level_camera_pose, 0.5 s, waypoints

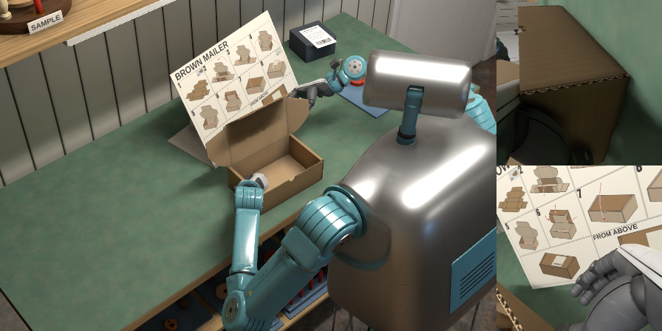R 117 1300 1556, -50 39 -77, -71 33 63, 34, tips 15 23 125, 21 72 125, 5 72 125. L -31 1388 1352, -53 64 55, -71 2 -71, 4, tips 9 -36 123, 19 -54 124, 4 -56 124. Base. Camera 2197, 0 69 72, 100 1 0
R529825639450539423429533563034t500500500i500500500m500500500 L492847588447564555429502429004t500500500i500500500m500500500 B500500500

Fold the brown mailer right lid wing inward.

R525823627450539423429533562037t500497500 L492850588447564555429501429000t509474489i501515493m501508497
